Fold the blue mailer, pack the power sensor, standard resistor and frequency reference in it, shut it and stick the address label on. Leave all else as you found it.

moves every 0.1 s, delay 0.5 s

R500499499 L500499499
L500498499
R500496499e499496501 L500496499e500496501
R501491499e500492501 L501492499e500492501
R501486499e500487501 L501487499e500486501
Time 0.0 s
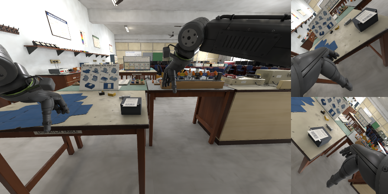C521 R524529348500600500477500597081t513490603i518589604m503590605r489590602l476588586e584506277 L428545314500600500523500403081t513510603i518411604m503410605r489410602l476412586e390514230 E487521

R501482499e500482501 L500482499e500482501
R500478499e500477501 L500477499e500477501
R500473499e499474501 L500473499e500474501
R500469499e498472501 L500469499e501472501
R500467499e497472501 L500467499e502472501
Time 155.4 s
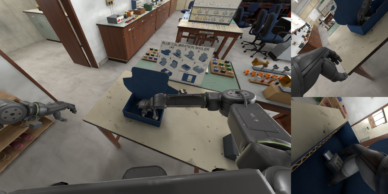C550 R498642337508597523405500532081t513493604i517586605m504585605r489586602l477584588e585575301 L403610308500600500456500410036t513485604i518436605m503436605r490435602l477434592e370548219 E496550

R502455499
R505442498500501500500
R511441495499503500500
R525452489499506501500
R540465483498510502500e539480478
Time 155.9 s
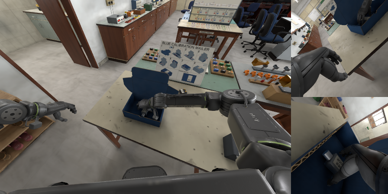C550 R498641337508597523405500532081t513492604i518586605m504586605r489586602l476586587e585575301 L403610308500600500456500410036t513485604i518436605m503436605r490435602l477434592e370548218 E496550

R558480477498515503500e550486464
R570490473497518503500
R577497470496520504500
R578500470496521504500
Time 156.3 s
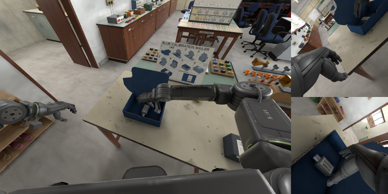C550 R500622336508597523406500533081t513492604i518586605m504586605r489586602l476586587e589566301 L403610308500600500456500410036t513485604i518436605m503436605r490435602l477434592e370548218 E496550

R576500474496521503500
R572501484496521503500
R563502504496521503500
R553503525496521503500
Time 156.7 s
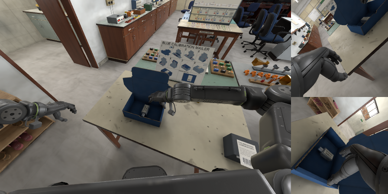C550 R520615328508598520413498549081t513492604i518586605m504586605r489586602l476586587e605560290 L403610308500600500456500410036t513485604i518436605m503436605r490435602l477434592e370548218 E496550

R542504549497521503500
R535504566497521503500
R530504575497521504500e484502537
R528503578497521504500
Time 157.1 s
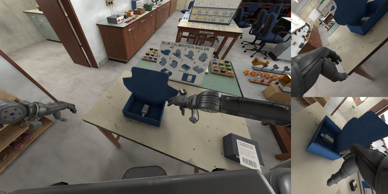C550 R545615321508599513428496569081t513492604i518586605m504586605r489586602l476586587e622558267 L403609308500600500456500410036t513485604i518436605m503436605r490435602l477434592e370548219 E496550

R528503579498522503500
R527504578498521503500
R525509572499520503500
R522517562499517502500
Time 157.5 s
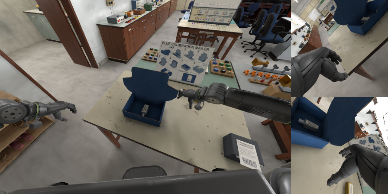C550 R559617338506600507447497585081t513492604i518586605m504586605r489586602l476586587e623557263 L403610308500600500456500410036t513485604i518436605m503436605r490435602l477434592e370548219 E496550

R516532546500513501500
R510540529500508500500e474518523
R505532514e483512514
R502517505
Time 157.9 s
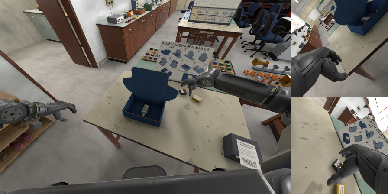C550 R569618365502600501470499595081t513492604i518586605m504586605r489586602l476586587e615559278 L403610308500600500456500410036t513485604i518436605m503436605r490435602l477434592e370548219 E496550

hold
hold
hold
R501502499t500501500r500498500l500502499
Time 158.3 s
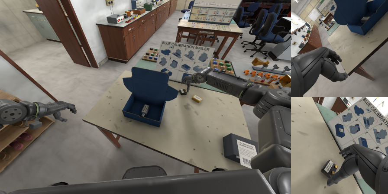C550 R574629380500600499484501599081t513492604i518586605m504586605r489586602l476586587e605564289 L403610308500600500456500410036t513485604i518436605m503436605r490435602l477434592e370548218 E496550

R503511499500503500500t500506500i500496500m500495500r500494500l500499500
R505521499500505500500l500499501
R505529499t500505500i500496500r500494500
R503529499t500505500i500496500m500495500r500494500l500501500
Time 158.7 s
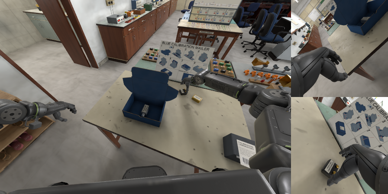C550 R574631381501600500484500599081t513492604i518586605m504586605r489586602l476586587e603565291 L403609308500600500456500410036t513485604i518436605m503436605r490435602l477434592e370548218 E496550

R501521499t500506500i500495500m500495500r500494500l501500500
Rt500506500m500495500r500494500l500499501
Rt500506500i500496500m500495500r500494500l500497502
Rt500505500i500496500m500495500r500494500l500497502
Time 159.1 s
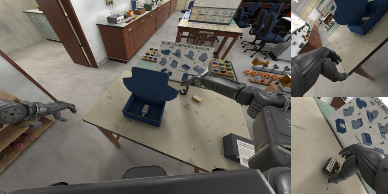C550 R575636381501600500488500599072t513498604i518582606m504582605r489581602l476585587e603566291 L403610308500600500456500410036t513485604i518436605m503436605r490435602l477434592e370548218 E496550

Rt500505500i500496500m500495500r500494500l500497502
Rt500505500i500496500m500495500r500495500l500496502
Rt500504500i500496500m500495500r500495500
Rt500504500i500495500m500495500r500495500l500495502
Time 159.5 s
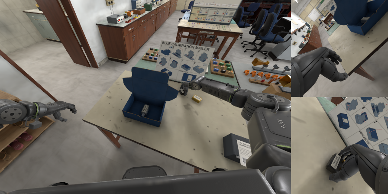C550 R576643381501600500489500599060t513504604i518577605m504576605r489574602l477585587e600570292 L403610308500600500456500410036t513485604i518436605m503436605r490435602l477434592e370548218 E496550

Rt500499500m499495500r500501500l500496502
Ri500495500m499495500r500501500l500496501
Ri500495500m499500500l500495501
Ri500495500m500501500l500496500
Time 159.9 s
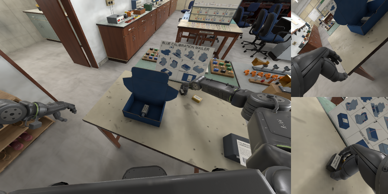C550 R576643381501600500489500599050t513509604i518572605m504570605r489568602l477580590e600570292 L403610308500600500456500410036t513485604i518436605m503436605r490435602l477434592e370548218 E496550

Ri500499500m501499500l500497499
Rt500511499i500496499m501496499r500499500l500494499
Rt501521497i499492498m500493498r500498500l500493498
Rt502527495i499488498m500492498r500497500
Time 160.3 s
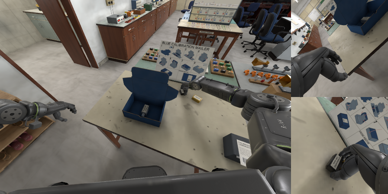C550 R576643381501600500489500599046t513508604i518567606m503566606r489567602l477574592e600570292 L403610308500600500456500410036t513485604i518436605m503436605r490435602l477434592e370548218 E496550

Rt502525496i499487498r500497500
Rt501525495i500485498m500490498r500497500l500498500
hold
hold
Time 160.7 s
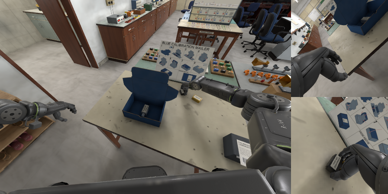C550 R576643381501600500489500599045t513509604i518566605m504566605r489567602l477566592e600570292 L403610308500600500456500410036t513485604i518436605m503436605r490435602l477434592e370548218 E496550

R500477498r501497500
R500454497
R498439493501501500500e518472490
R495441485e519472488
R491450474500503501500
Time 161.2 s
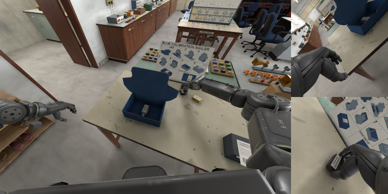C550 R576643381501600500489500599043t513510604i518566605m503565605r489565602l477561591e600570292 L403610308500600500456500410036t513485604i518436605m503436605r490435602l477434592e370548218 E496550

R487461462499504501500
R482474448499506501500
R478484437499507500500
R475492427500509500500
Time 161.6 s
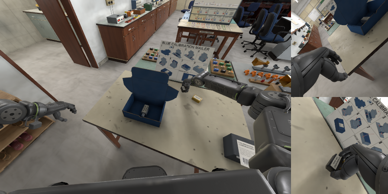C550 R575631380501600500489500599043t513510605i518566605m503565605r490565602l477561591e604565289 L403610308500600500456500410036t513485604i518436605m503436605r490435602l477434592e370548218 E496550

R472496422500509500500
R471499420499510500500
R470500421499509501500e510500482
R468500428499509501500e502501495
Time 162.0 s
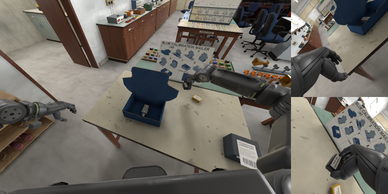C550 R571617369500600501493499600043t513510605i518566605m503565605r490565602l477561591e612558282 L403609308500600500456500410036t513485604i518436605m503436605r490435602l477434592e370548218 E496550

R464500439499509501500e492499513
R461501459499508501500e480484535
R462501478499507500500e469465550 Le501499501
R464501491499506500500e459453555
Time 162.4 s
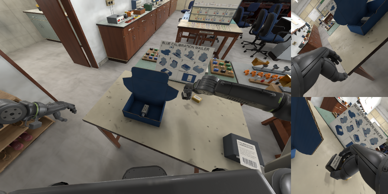C550 R562615344501600501504499600043t513510605i518566605m503565605r490565602l477561591e619558272 L403609308500600500456500410036t513485604i518436605m503436605r490435602l477434592e370548219 E496550

R459501502499506499500e442450560
R446501513499507499500e423455563
R434501523500509499500e406460560
R426501529500510500500e395463548
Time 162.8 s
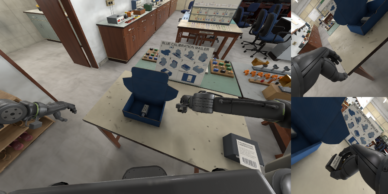C550 R550615323500600501515499599043t513510605i518566605m503565605r490565602l477561591e618557275 L403610308500600500456500410036t513485604i518436605m503436605r490435602l477434592e370548219 E496550

R436500525500508500500e410470530
R460499514e444481514
hold
hold
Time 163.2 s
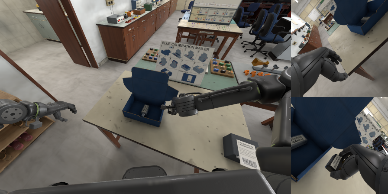C550 R535616323500600500522500598043t513510605i518565605m503565605r490565602l477561591e600542295 L403610308500600500456500410036t513485604i518436605m503436605r490435602l477434592e370548219 E496550

hold
Rt499525495m501491498r499497499
R500503499
R501521499e491509504
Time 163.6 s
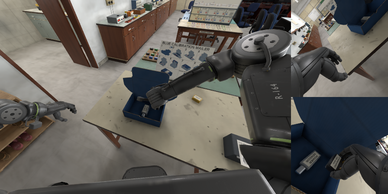C550 R514617331501600500532500595043t513510605i518565605m503565605r490565602l477561591e570531307 L403610308500600500456500410036t513485604i518436605m503436605r490435602l477434592e371548218 E496550

R503541499e486523508
R503556499e484535510
R502558499e485541510
R502545499e489535506
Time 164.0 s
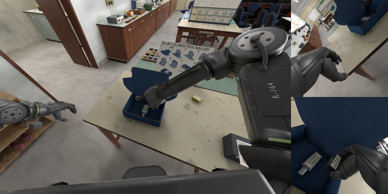C550 R513617332500600500532500595043t513510605i518565605m503565605r490565602l477561591e568531308 L403610308500600500456500410036t513485604i518436605m503436605r490435602l477434592e370548219 E496550

R502529498e493522504
R501517498 Le500501502
R501510498
R501507499
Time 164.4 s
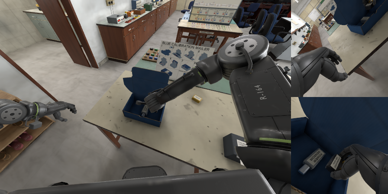C550 R514628332501600500532500595043t512510605i518565605m504565605r489565602l477561591e565537310 L403610308500600500456500410036t513485604i518436605m503436605r490435602l477434592e371548219 E496550

hold
hold
Rt502525495i500486497
hold
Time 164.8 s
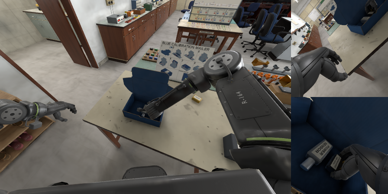C550 R514641331501600500532500595043t512510605i518565605m504565605r489565602l477561591e562547312 L403610308500600500456500410036t513485604i518436605m503436605r490435602l477434592e370548218 E496550

hold
R501499499
hold
hold
hold
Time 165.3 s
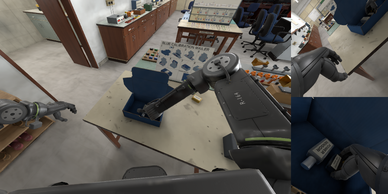C550 R514642332500600500532500595043t512510605i518565605m504565605r489565602l477561591e562548312 L403610308500600500456500410036t513485604i518436605m503436605r490435602l477434592e370548219 E496550

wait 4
Rt501518497i500491499m500494499r500498500
Rt500505500i500497500m500498500r500499500
Rt500499500i500501500m500501500r500501500l500501500
Rt500499500i500501500m500501500r500501500l500502500
Rt500499500i500502500m500502500r500502500l500503500
Rt500498500i500502500m500503500r500503500l500503500
Rt500495500i500506500m500507500r500507500l500508500
Rt500491500i500511500m500511500r500512500l500516498
Rt500487500i500515500m500515500r501513500l500519496
Rt500491500r501511500
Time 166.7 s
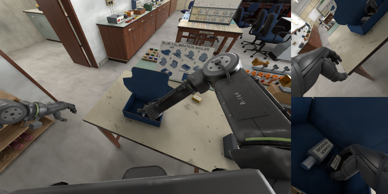C550 R514642332501600500532500595047t513508605i518567605m503566606r489566602l477562592e562547312 L403610308500600500456500410036t513485604i518436605m503436605r490435602l477434592e370548219 E496550

Rr501507500
Rr500504500
hold
hold
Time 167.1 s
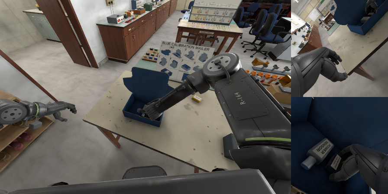C550 R514642332501600500532500595061t513501605i518575606m503575606r489575602l477574591e562547312 L403610308500600500456500410036t513485604i518436605m503436605r490435602l477434592e370548219 E496550

R501495499
R501476499
R502456499e511469495
R504442498e515458491
R509441496500501500500e519456488
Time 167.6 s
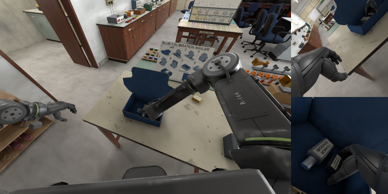C550 R514642332501600500532500595077t512494605i518584605m503584606r490584602l477584588e562547312 L403610308500600500456500410036t513485604i518436605m503436605r490435602l477434592e370548219 E496550

R521450490500503500500e524461485
R535463485500505500500e527461481
R553478478500507500500e537471478
R565490473500508500500e549481474
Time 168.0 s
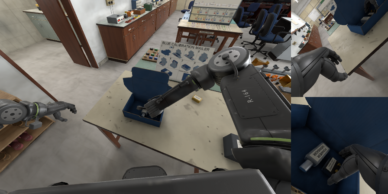C550 R514633331500600500532500595077t512494605i518584605m503584606r489585602l477584588e564543311 L403610308500600500456500410036t513485604i518436605m503436605r490435602l477434592e370548218 E496550

R572497473500510500500e558492470
R574500479499510500500e564503463
R571502494499511500500e568516458
R567503511500510499500e567528455
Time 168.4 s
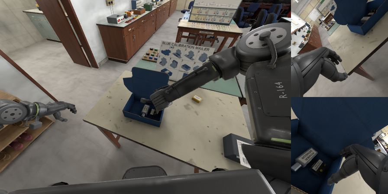C550 R522617328500600501535499594077t512494605i518584605m503584606r489585602l477584588e572528306 L403610308500600500456500410036t513485604i518436605m503436605r490435602l477434592e371548219 E496550

R562504530500510499500e554534460
R559505545500511499500e541537468
R558505555500511499500e526534479
R558505559500511499500e515530489
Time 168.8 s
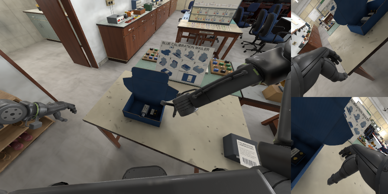C550 R545615321500600501545500589077t512494605i518584605m503584606r489585602l477584588e591524296 L403610308500600500456500410036t513485604i518436605m503436605r490435602l477434592e370548219 E496550

R557504560501511499500e505524499
R555505559501510500500e497519508
R551510555501509500500e493519513
R543519547501508500500e489519517
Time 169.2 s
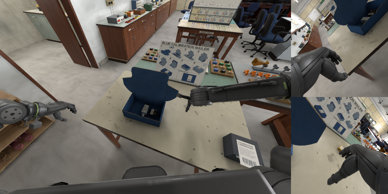C550 R563616329500600500554500584077t512494605i518584605m503584606r489585602l477584588e610534282 L403610308500600500456500410036t513485604i518436605m503436605r490435602l477434592e370548219 E496550

R532532534502506499500
R520540522502504499500
R510532511
hold
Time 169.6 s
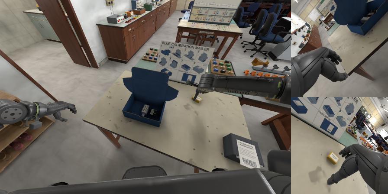C550 R585618352500600499566501575077t512494605i518584605m503584606r489585602l477584588e614543280 L403610308500600500456500410036t513485604i518436605m503436605r490435602l477434592e370548219 E496550

hold
hold
hold
R500502499l499502499
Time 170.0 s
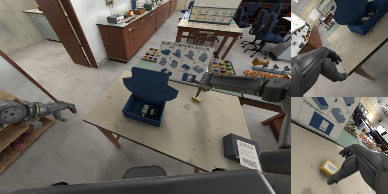C550 R596629364500600500571500571077t512494605i518584605m503584606r489585602l477584588e610549285 L403610308500600500456500410036t513485604i518436605m503436605r490435602l477434592e370548218 E496550

R501511498t500504500i500495500m500496500r500495500
R503521497500501500500
R503529497t500504500r500495500e496519503
R502530498t500503500i500496500m500496500r500495500
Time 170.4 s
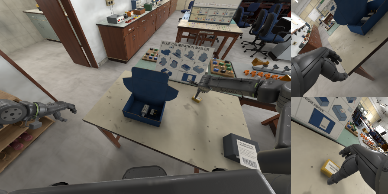C550 R596631364500600500571500571077t512494605i518584605m503584606r489585602l477584588e609552287 L403610308500600500456500410036t513485604i518436605m503436605r490435602l477434592e370548219 E496550

R500521498t500504500i500496500m500496500r500495500
R500510499i500496500m500496500r500495500l500503498
Rt500503500i500496500m500496500r500495500
Rt500503500i500496500m500495500r500495500l500503498
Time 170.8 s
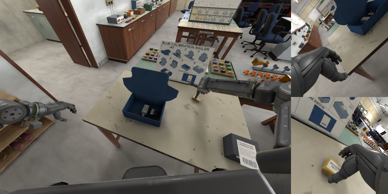C550 R596636364500600500571500570070t513498605i518579606m503581606r489580602l476586587e608553287 L403610308500600500456500410036t513485604i518436605m503436605r490435602l477434592e370548219 E496550

Rt500503500i500496500m500495500r500495500l500503498
Rt500503500i500496500m500495500r500495500
Rt500503500i500496500m500495500r500495500
Rt500503500i500495500m500495500r500495500
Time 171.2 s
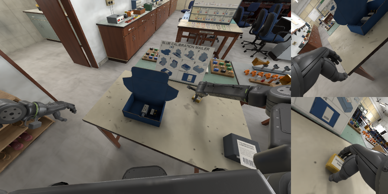C550 R597642364500600500571500570062t513502605i518575606m503577606r490575602l476587586e607558288 L403609308500600500456500410036t513485604i518436605m503436605r490435602l477434592e370548218 E496550

Rt500503500i500495500m500494500r500495500
Rt500503500i500495500m500494500r500495500
Rt500503500i500495500m500494500r500495500
Rt500503500i500494500m500494500r500495500
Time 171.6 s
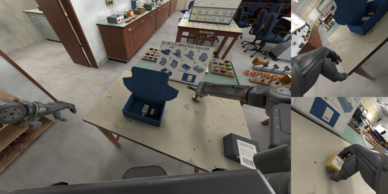C550 R597642364500600500571500570053t513505605i518570606m504571606r490569602l476590584e607558288 L403609308500600500456500410036t513485604i518436605m503436605r490435602l477434592e370548218 E496550

Rt500499500i500494500m500494500r500495500
Rt500503499i500498499m500498499r500499500
Rt500514499i500495499m500498499r500499500
Rt501525496i499492498m500497498r500498499l500499501
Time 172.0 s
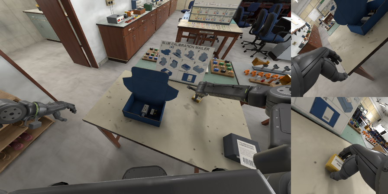C550 R597642364500600500571500570044t513508605i518565606m504564606r490563602l476591584e607558288 L403609308500600500456500410036t513485604i518436605m503436605r490435602l477434592e370548218 E496550

Rt501526496i499489498m500495498r500497499
Rt501526495i499486497m500491498r500496499
Rl500498501
hold
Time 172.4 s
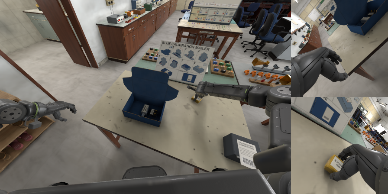C550 R597642364500600500571500570042t513506605i518560606m504560606r489559602l476591584e607558288 L403609308500600500456500410036t513485604i518436605m503436605r490435602l477434592e370548218 E496550

hold
R500478499l500501499
R500457498
R497443495
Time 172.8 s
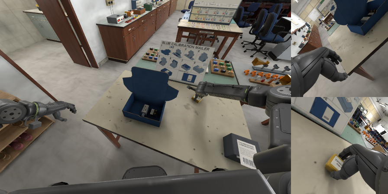C550 R597643364500600500571500570039t513510605i517562605m503561605r489560602l476590584e607558288 L403609308500600500456500410036t513485604i518436605m503436605r490435602l477434592e370548218 E496550

R493443490500499500500e512477485
R486451483500498500500e512481485
R478460476499497500500e511484485
R470472466499496500500t499525495e511490484
R462481458499495500500e510493485
